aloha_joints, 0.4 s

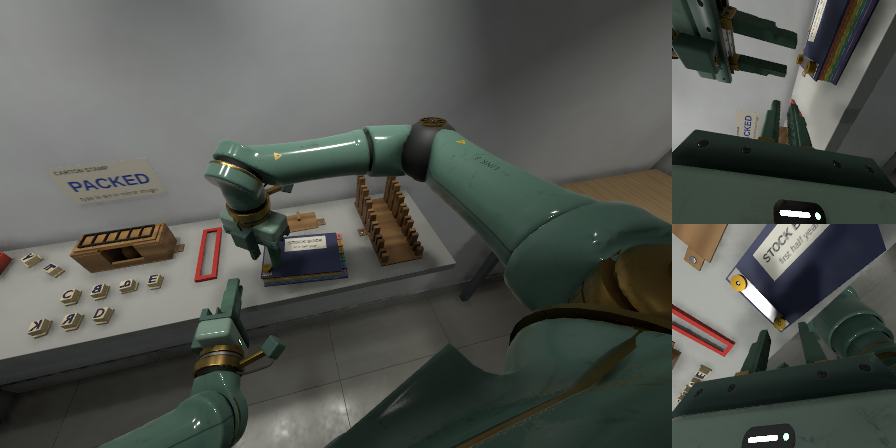R joints 88 27 -89 97 -132 107 92, 477 -97 92, 0 0 -100, -82 -57 0, 40. L joints 55 26 -101 117 112 86 -21, 446 -19 83, 90 -42 -10, -9 4 -100, 12. Torso joints 335. Base. Head -33 46. Camera 135 -44 513, 58 -38 -72, -55 -83 0
[0.953, 0.451, -1.755, 2.049, 1.946, 1.503, -0.363, 0.11, 1.543, 0.476, -1.545, 1.700, -2.303, 1.870, 1.597, 0.36, 0.335, 0.000, 0.000, 0.000, -0.584, 0.799]

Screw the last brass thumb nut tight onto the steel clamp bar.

[0.953, 0.451, -1.755, 2.048, 1.947, 1.504, -0.364, 0.11, 1.620, 0.678, -1.505, 2.000, -2.255, 1.968, 1.643, 0.36, 0.335, 0.000, 0.000, 0.000, -0.583, 0.799]
